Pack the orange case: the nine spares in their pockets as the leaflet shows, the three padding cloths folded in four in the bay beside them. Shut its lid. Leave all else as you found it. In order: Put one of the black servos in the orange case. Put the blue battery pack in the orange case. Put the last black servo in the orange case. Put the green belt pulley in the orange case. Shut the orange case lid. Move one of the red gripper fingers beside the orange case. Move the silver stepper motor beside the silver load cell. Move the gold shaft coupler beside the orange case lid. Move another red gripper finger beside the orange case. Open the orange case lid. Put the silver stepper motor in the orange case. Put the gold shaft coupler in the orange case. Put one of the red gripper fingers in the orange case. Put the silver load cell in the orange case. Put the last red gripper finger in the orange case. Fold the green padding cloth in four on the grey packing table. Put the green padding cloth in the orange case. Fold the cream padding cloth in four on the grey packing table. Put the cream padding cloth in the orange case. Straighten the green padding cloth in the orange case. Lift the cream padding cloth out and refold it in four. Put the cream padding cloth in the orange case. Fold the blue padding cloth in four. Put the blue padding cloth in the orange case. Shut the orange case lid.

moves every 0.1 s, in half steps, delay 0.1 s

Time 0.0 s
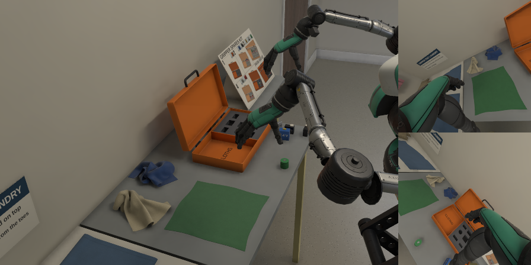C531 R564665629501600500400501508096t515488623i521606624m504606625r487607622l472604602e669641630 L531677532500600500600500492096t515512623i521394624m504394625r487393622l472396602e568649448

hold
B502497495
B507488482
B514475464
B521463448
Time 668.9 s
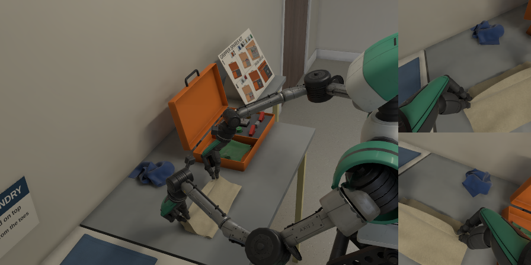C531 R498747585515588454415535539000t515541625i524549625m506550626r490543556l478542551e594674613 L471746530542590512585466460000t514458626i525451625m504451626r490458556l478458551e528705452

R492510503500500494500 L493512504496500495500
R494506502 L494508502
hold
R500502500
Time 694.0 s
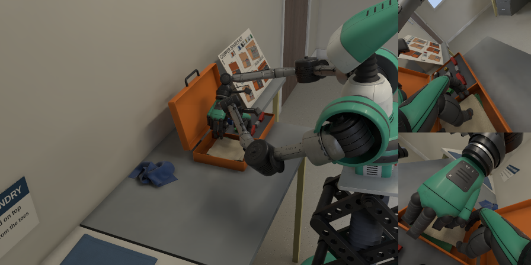C531 R507743653500600496458497409031t515524625i524570626m506570625r490541566l479539559e595682668 L529742643498600496457496410031t515476624i524430625m506430625r490460566l478461559e537700544

R499464496504500499500 L499464496503500497500
R498460494504500499500 L498460494503500497500
R498462494504500499500 L497462492504500499500e486488490
R498468494 L497468492
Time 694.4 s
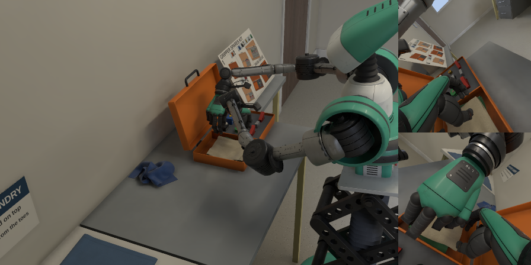C531 R507736653501600499458499409031t515524625i524570625m506570625r490541566l478539560e595679669 L528735643500600499457499410031t515476624i524430625m506430625r490460566l479460559e535699543

R499478496501500497500 L498478494502500499500
R499486498 L499488498
Re498490501
L500498500
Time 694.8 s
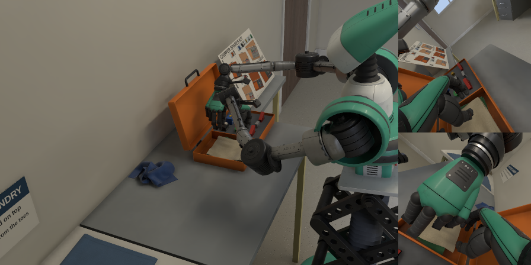C531 R507732652502600500458501409031t515524625i524570625m506570625r490541566l478539560e595677669 L528731642500600500457500409031t515476624i524430625m506430625r490460566l479460559e533698541

hold
hold
hold
R502498499500504500500t500502500i500498500m500498500 L499496492500496500500t500498500i500503500m500502500
R506494498501510502500t501505499i500499500m500498499 L496494482500492500500t500496499m500502499
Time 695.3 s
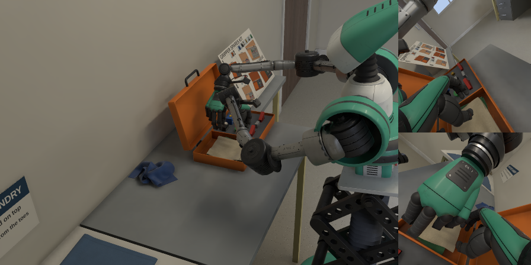C531 R507732652502600500458500409031t515524625i524570625m506570625r490541566l478539560e595676669 L528731642501600500458500409031t515476624i524430625m506430625r490460566l479460559e533698542

R512488498501516502500t501510498i499496500m500496499r500500498l501500498 L493488467500484500500t500498500m500502500
R516484497500522500500t500502500i500499500m500499500r500499500l501500500 L493482454500478500500t500496499i500502499m500502499
R518480498500530500500t500504499i500498499m500497499r500500499l500500499 L490476440500470500500t501491498i499504499m500504499r500500497l500500498
R520480497502534499500t500495501i501500500m500501501r500500501l500500501 L485476431500466500500t500500501i500501500m500501500r500500501l500501500
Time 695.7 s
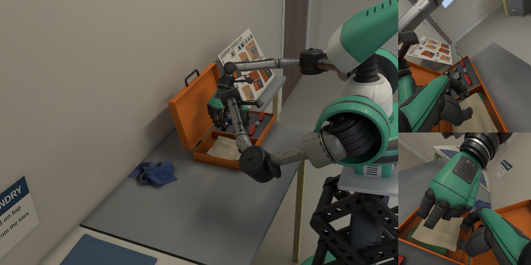C531 R509730652502600500447501415022t515530624i523567625m506567625r490540566l479539559e600676673 L526728635500600501469501405024t515473624i524434625m506433625r490460566l479460559e531700534

R521480493501536502500 L482478430500464500500t500497500i500502500m500501500r500500499l500500499
R519482487501536502500i500501501 L481482432497466499500t499505502i501497501m500498501r500500502l500500501
R516486480500536500500e538480519 L480488435497466499500t500503500l500500501
R516490473500536500500 L476494436497464499500
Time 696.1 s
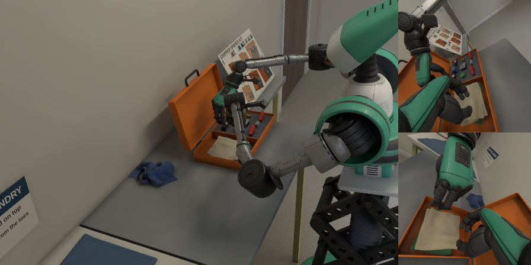C531 R513726650501600501427501431026t515526624i524567625m506567626r490540566l479539559e610674678 L523724621500600501493501400022t515471624i524434625m506434625r490460565l479461559e529702520

R514492466500536500500 L474498437500464500500t500502500
R513494464500536500500 L472498438500464500500
R512494462498536501500 L471498440500464500500
R511494465498536501500 L471500440497464499500
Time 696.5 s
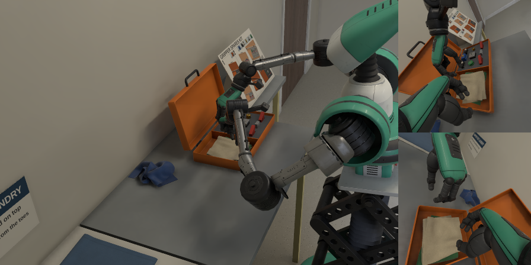C531 R515724644501600501412501452026t515526624i524568626m506567626r490540566l479539560e615670681 L517723608500600501519501402026t515474624i524432626m506433625r490460566l479461560e530704507

R512496462500536500500 L473502439497464499500
R510496461500536500500 L470500438498464501500
R510496456500536500500 L470500436500464500500
R510498454500536500500e481492494 L467502433500464500500
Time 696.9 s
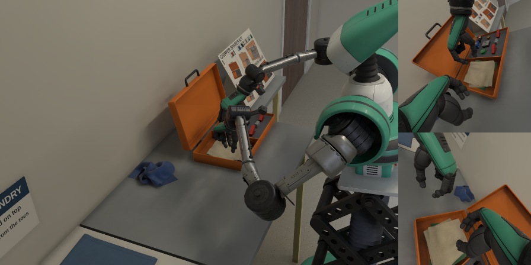C531 R517724636501600500403501475026t515526624i524568626m506567626r490540566l479539560e616669681 L511723596500600501543500410026t515474624i524432626m506433625r490460566l479461560e532704496

R508500449500536500500 L465504429498466501500
R505502447500536500500 L465504428498466501500e514482442
R506502443500538500500 L462502426499464498500
R506504443500536500500 L461502424499464498500
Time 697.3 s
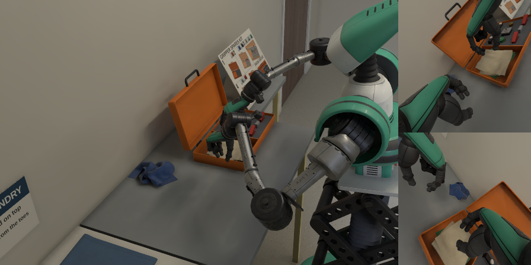C531 R519724626501600501400501500026t515526624i524568626m506567626r490540566l479539560e611668679 L504724581500600501564501423026t515474624i524432626m506433625r490460566l479461560e535702484

R505504447498532501500 L464504432500468500500
R504502456500528500500 L470504443498472501500
R504500467500520500500 L479502458498480501500
R501500478500514500500 L486500471498486501500
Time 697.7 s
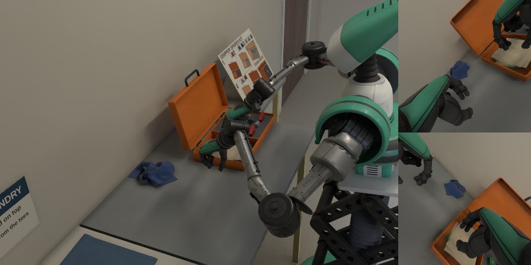C531 R520724616501600500402501522026t515526624i524568626m506567626r490540566l479539560e602670675 L497725568500600501579500439026t515474624i524432626m506433625r490460566l479461560e538698474

R501500489
hold
R500500500 L500500500
hold
hold
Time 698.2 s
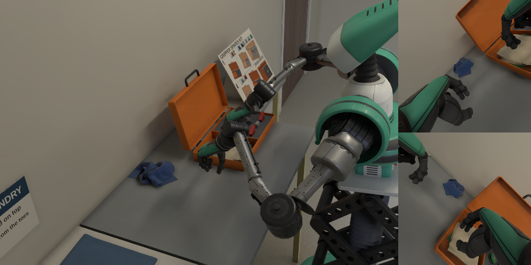C531 R520725614501600500403501526026t515526624i524568626m506567626r490540566l479539560e599670673 L496725566500600500581500442026t515474624i524432626m506433625r490460566l479461560e539697472

R506498504498500501500t500497500i500502500m500503500 L489500506t500505500i500495500m500494500
R510498511496498501500 L477502514500502500500t500508500i500493500m500492500
R520496523492496501500 L458506527502506499500t500507500
R528496533488496502500e555494530 L443510536503508501500
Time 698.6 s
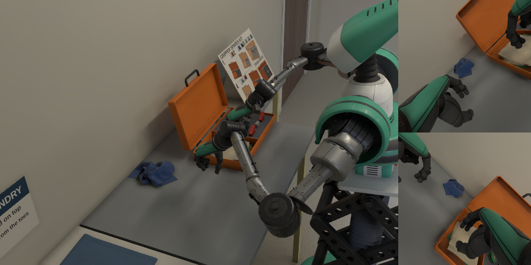C531 R521724615500600498403501525031t515524624i524569626m506570626r490540566l479539560e601670674 L493725567500600500581500441037t515479624i524427626m506427625r490460566l479461560e538698474

R535494541484496503500 L423512545501508502500
R539494546482494502500 L412512551501508504500i500499500
R542494549482492502500 L407514555503510503500
R542494549480492503500 L407514555503510503500
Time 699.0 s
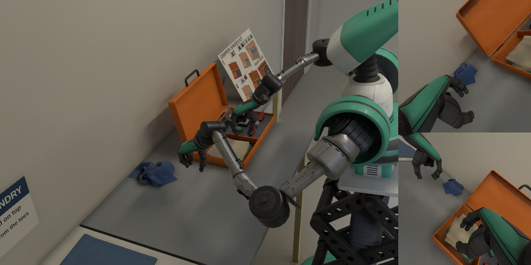C531 R528723623499599487402502521031t515523624i524569626m506570626r490540566l479539560e614670680 L477728577500600501577501437041t515481624i524425626m506425625r490460566l479461560e533700485

R544492548480494505500 L411516554503510503500
R544492548478496503500 L415518554501508504500
R543492551476498504500 L423524552501506504500
R543492553474498505500 L430530554501506504500
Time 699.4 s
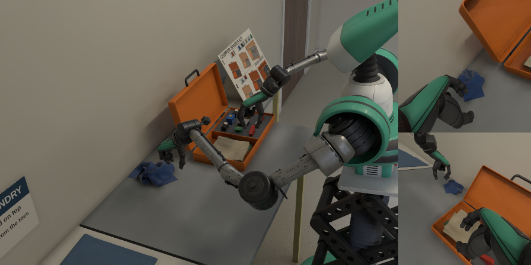C531 R537722632497596473402501518031t515523624i524569626m506570626r490540566l479539560e634669684 L459732588500600502573501431042t515482624i524425626m506425625r490460566l479461560e528699502

R543494553476498504500 L437532551
R540494550475500502500 L442534547501504504500
R533494541477500501500 L452534540
R526494533482500502500 L464536529
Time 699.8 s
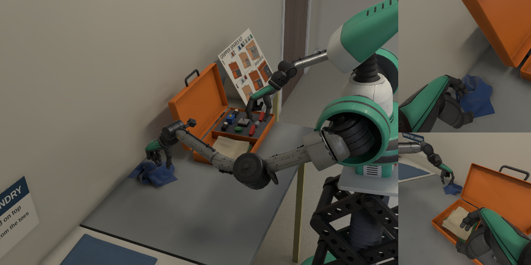C531 R545720642494590457402501517031t515523624i524569626m506570626r490540566l479539560e652667683 L447739598499600502570502429042t515482624i524425626m506425625r490460566l479461560e525695519

R515498520490500501500 L477536519
R508498510 L486536509
R503498503498500501500 L495536504
L499536503
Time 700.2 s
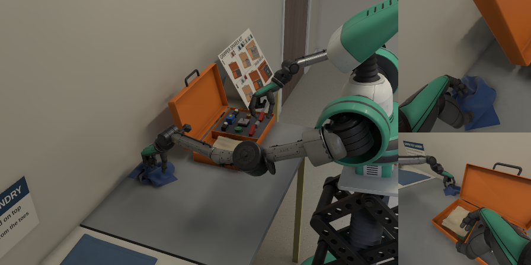C531 R548719645493587451402501517031t515523624i524569626m506570626r490540566l479539560e658666682 L443746601499600502570502429042t515482624i524425626m506425625r490460566l479461560e526691530

L500532500
L500528500
L500520500
L499514498
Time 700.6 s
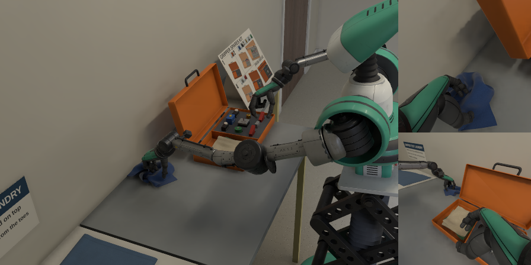C531 R548719645492587451402501517031t515523624i524569626m506570626r490540566l479539560e658666682 L443752602498600502570503429042t515482624i524425626m506425625r490460566l479461560e527692533

hold
L500504500
Lm500499501
hold
Li499500499
hold
Lm501499500
hold
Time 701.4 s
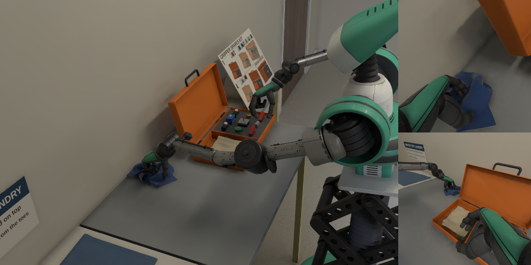C531 R548719645492587451402501517031t515523624i524569626m506570626r490540566l479539560e658666682 L443754601498600502570503429042t515482624i523425625m506425625r490460566l479461560e527692534

Li501500501
Lt500499500i501499501m499500500
L500502500t501493499i500502500m499503499r500500499l500500499
Lt501487498i499506499m499507499r500500497l501500497
Lt501484497i499508499m500508498
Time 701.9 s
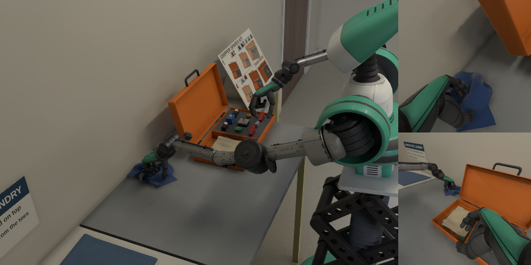C531 R548719645492587451402501517031t515523624i524569626m506570626r490540566l479539560e658666682 L443754601498600502570503429037t515478624i524426625m506426625r490460566l478461559e527692534

Lt501487497m500507498r500500497
Lt500494499m500504499r500500497l501500497
L500500500t500501501m500502501
L500502500t499504501r500500497
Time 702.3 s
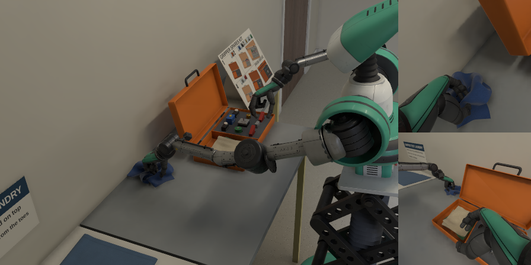C531 R548719645492587451402501517031t515523624i524569626m506570626r490540566l479539560e658666682 L443754601498600502570503429017t516465622i523432625m506434623r490460562l479461556e527692534

Lt499504501m500500501r500499497l500499498
Li501500500r500499499l500499499
Lt500503501m500499501l500499500
Lr499499502l500500502
Lt500503501i500499501
L500502500r500500503l500501503
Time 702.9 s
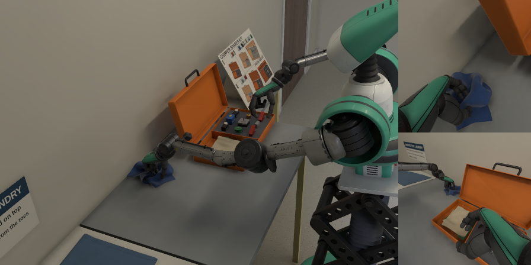C531 R548719645492587451402501517031t515523624i524569626m506570626r490540566l479539560e658666682 L443754601498600502570503429023t515471623i524432625m506434625r490459561l479460555e528692535

hold
L500502500
Lr500500501l500500501
Lt500502501m500498501r500500502l500500501
Lt500503501i500499500m500496501l500500502
Lt500504500r500500502
Lt500502500i500498500m500496501
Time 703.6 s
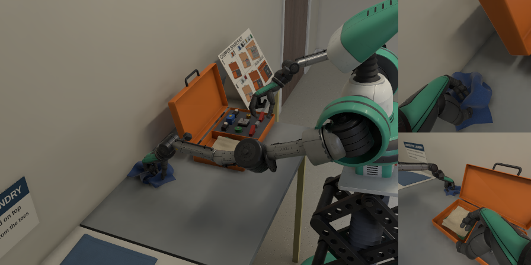C531 R548719645492587451402501517031t515523624i524569626m506570626r490540566l479539560e658666682 L443754601498600502570503429027t515474625i523432625m506434625r490459565l478461558e528692535

Lm500496501
Lt500496499i500501499m501500500
Lt501490498i500505499m500503499r500500499l501500499
Lt501485497i500507499m500506499r500500497l501500497
Lt501485496i499507498m499506498
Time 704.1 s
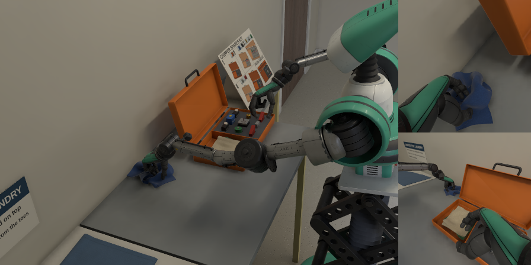C531 R548719645492587451402501517031t515523624i524569626m506570626r490540566l479539560e658666682 L443754601498600502570503429026t515473624i523432625m506433624r490459565l479461559e528692535

Li499506499m500505499r500500497
Lt501493498i499505499m500504499r500500497l500500498
Ll500499498
Li500503500m500503500r500500497l501499498
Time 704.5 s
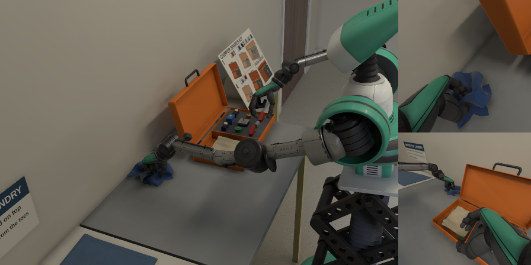C531 R548719645492587451402501517031t515523624i524569626m506570626r490540566l479539560e658666682 L443754601498600502570503429006t516460621i523438624m506438623r490459562l479461556e528692535

L500502500t500496499i500503499m500503499r500500497l500499498
Lt500495499i500504499m500504499l500499498
Lr499499497l500500498
Lm500503500l500499498
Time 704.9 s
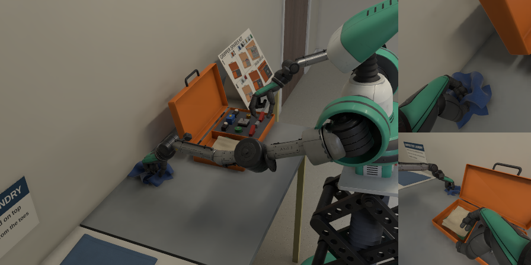C531 R548719645492587451402501517031t515523624i524569626m506570626r490540566l479539560e658666682 L443755602498600502570503429004t516459621i523440624m506440623r491459558l479459553e528692535

Lt500495498i500504499m500503499
Lt500494498m500504499r500499499
Li499505499r500498499
hold
hold
Lt501493498m499504499
Li500505499
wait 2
Lt500492497i499506498m500505498
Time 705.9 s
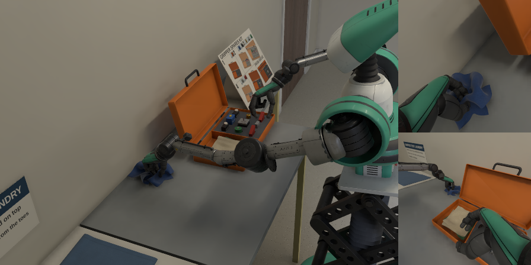C531 R548719645492587451402501517031t515523624i524569626m506570626r490540566l479539560e658666682 L443754602498600502570503429003t516459622i523441624m506442624r490457556l478458551e528692535

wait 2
L502500499
L502496499
L501490497
L501482497
L502476499
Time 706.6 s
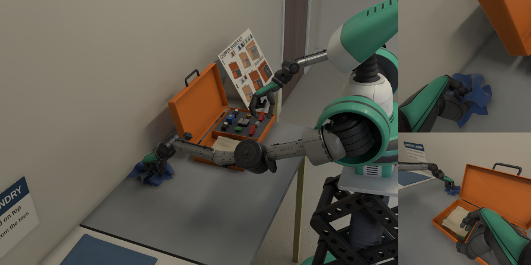C531 R548719645492587451402501517031t515523624i524569626m506570626r490540566l479539560e658666682 L443754601498600502570503429002t516459622i523441624m506443623r490457556l478458551e527692534

L502470499503502501500
L506464498
L509458497
L515450495501502502500
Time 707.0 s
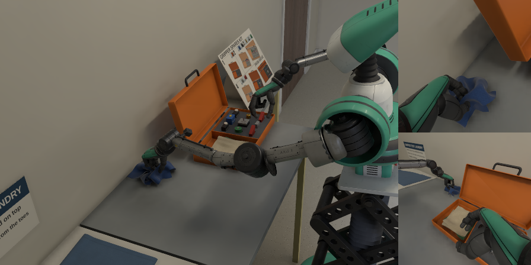C531 R548719645492587451402501517031t515523624i524569626m506570626r490540566l479539560e658666682 L444748601497600503570504428002t516459622i523442624m506443623r490457556l478458551e527693530

L519446494
L523442492503502501500
L523438492503502501500
L523438492503502501500
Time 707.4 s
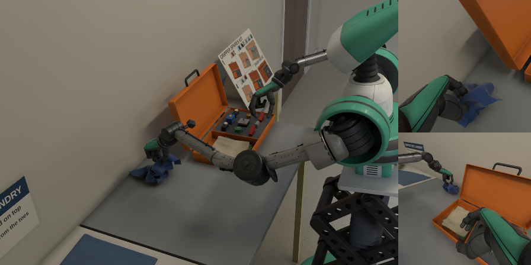C531 R548719645492587451402501517031t515523624i524569626m506570626r490540566l479539560e658666682 L447737600496600504569506428002t516459622i523442624m506443623r490457556l478458551e526695522

L523440492503504501500
L525440493
L529440492503502501500
L533438491503502501500
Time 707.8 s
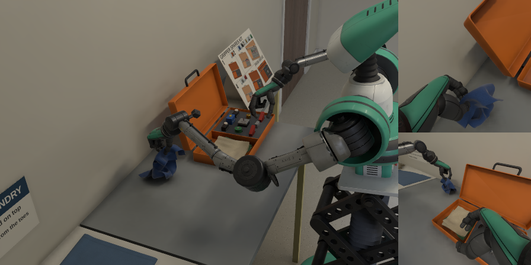C531 R548719645492587451402501517031t515523624i524569626m506570626r490540566l479539560e658666682 L452725599495600506568508427002t516459622i523442624m506443623r490457556l478458551e525695516

L537442490
L541440490500504500500e495488472
L545442489503504501500
L547442488
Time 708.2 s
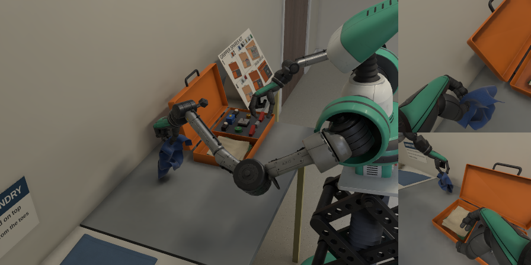C531 R548719645492587451402501517031t515523624i524569626m506570626r490540566l479539560e658666682 L459713597494600508567510426002t516459622i523442624m506443623r490457556l478458551e524694510

L547444488502502499500
L545440489500502500500
L545440491501504502500
L547442490
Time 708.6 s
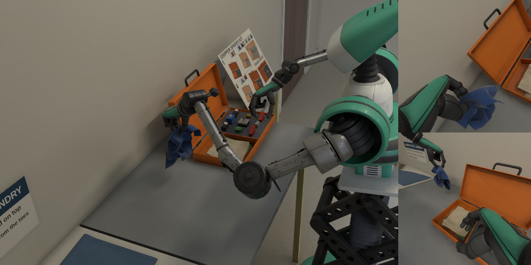C531 R548719645492587451401501517031t515523624i524569626m506570626r490540566l479539560e658666682 L468701595493599509565512425002t516459622i523442624m506443623r490457556l478458551e524693505

L545444489502502499500
L541448490502502499500
L535456492
L525466493500502500500
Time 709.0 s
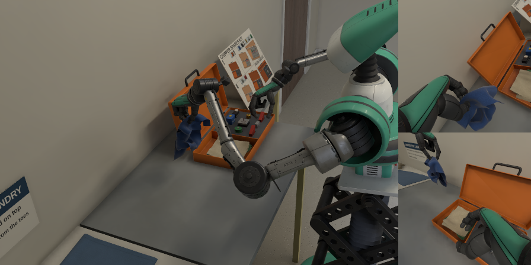C531 R548719645492587451402501517031t515523624i524569626m506570626r490540566l479539560e658666682 L477690593492599511564514424002t516459622i523442624m506443623r490457556l478458551e523690503

L515478495500502500500
L508490497
hold
hold
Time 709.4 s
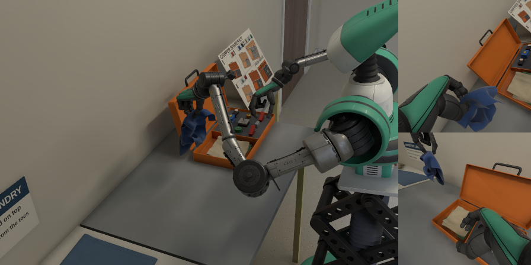C531 R548719645492587451402501517031t515523624i524569626m506570626r490540566l479539560e658666682 L480685592491599511563514424002t516459622i523442624m506443623r490457556l478458551e523689502

hold
hold
hold
L501498502
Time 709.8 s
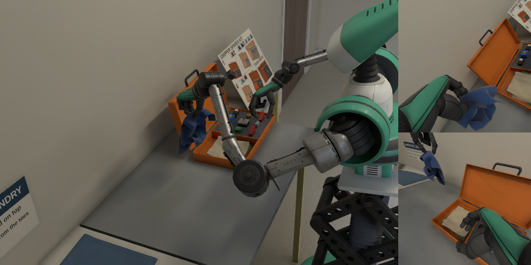C531 R548719645492587451402501517031t515523624i524569626m506570626r490540566l479539560e658666682 L481685592492599511563514424002t516459622i523442624m506443623r490457556l478458551e523689503

hold
hold
hold
B499502500
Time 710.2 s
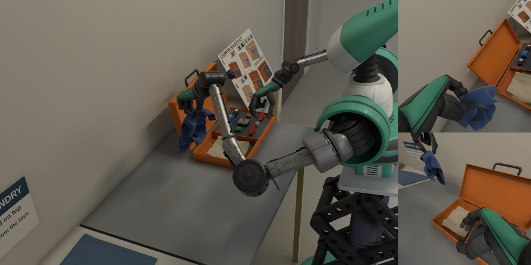C531 R548719645492587451402501517031t515523624i524569626m506570626r490540566l479539560e658666682 L481685592492599511563514424002t516459622i523442624m506443623r490457556l478458551e523689503

B497507500
L501500497 B493516500
B489525500
B485534501
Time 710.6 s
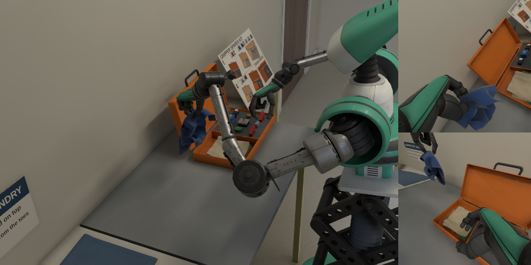C531 R548720643492587451401501517031t515523624i524569626m506570626r490540566l479539560e658666679 L481685590492599511563514423002t516459622i523442624m506443623r490457556l478458551e523689500

B482540501
B480545501
B479548500
B478550500
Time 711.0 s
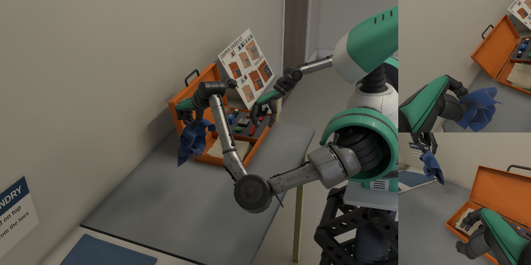C531 R548719625493587451401501517031t515523624i524569626m506570626r490540566l479539560e658666662 L480685572492599511563514424002t516459622i523442624m506443623r490457556l478458551e522689483

B478550500
B479548501
B481544501
B483538501
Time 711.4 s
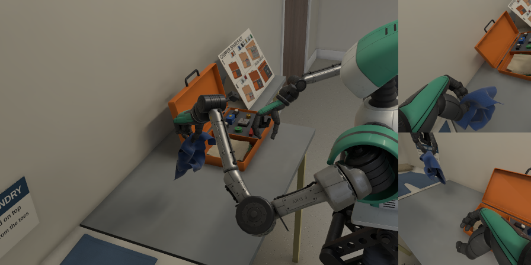C531 R547719603493587451401501517031t515523624i524569626m506570626r490540566l479539560e657666640 L480685550492599511563514424002t516459622i523442624m506443623r490457556l478458551e522689461

B487530500
B490521500
B495512500
hold
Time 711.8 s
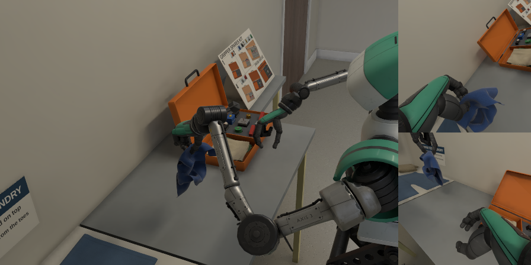C531 R546719589493587451401501517031t515523624i524569626m506570626r490540566l479539560e656666627 L479685535492599511563514424002t516459622i523442624m506443623r490457556l478458551e522689447

hold
hold
hold
hold
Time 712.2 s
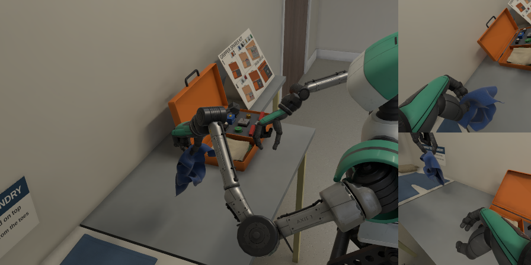C531 R546720589493587451401501517031t515523624i524569626m506570626r490540566l479539560e656666625 L479685535492599511563514424002t516459622i523442624m506443623r490457556l478458551e522689446

hold
hold
hold
hold
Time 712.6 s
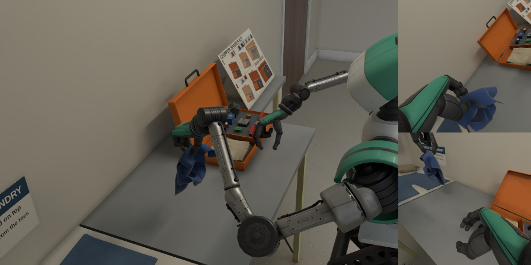C531 R546719588493587451401501517031t515523624i524569626m506570626r490540566l479539560e656666625 L479685535492599511563514424002t516459622i523442624m506443623r490457556l478458551e522689446

hold
hold
hold
hold
